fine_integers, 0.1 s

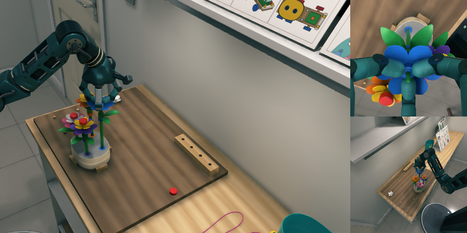R 432 -88 1050, -3 2 -100, -100 -2 3, 12, tips 0 -15 136, 12 7 136, -13 7 136. Base. Camera 119 -850 1634, 49 62 -61, 82 -58 7
43238,-8834,104959,22429,-21938,-584,1211,0,-1455,13624,1208,698,13618,-1261,728,13605,0,0,0

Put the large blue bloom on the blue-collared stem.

43193,-8859,104446,22436,-21939,-575,0,0,-718,13158,155,46,12770,-261,-72,12804,-1,0,-1
